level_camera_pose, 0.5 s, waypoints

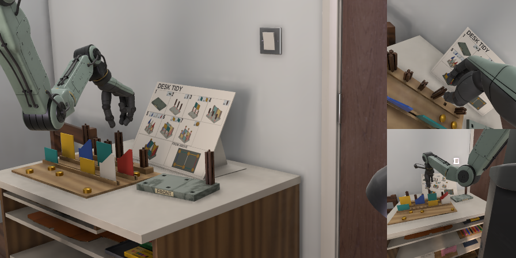R -272 416 2093, 0 100 0, 69 0 72, 30, tips 20 32 149, 31 80 150, 8 81 150, -14 48 80. Base. Camera 581, -1 21 98, 100 4 0
R432604773500600500569500572030t500500500i500500500m500500500r500500500 B500500500

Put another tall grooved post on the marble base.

R431606774500600500569500572030i500499500r500500499
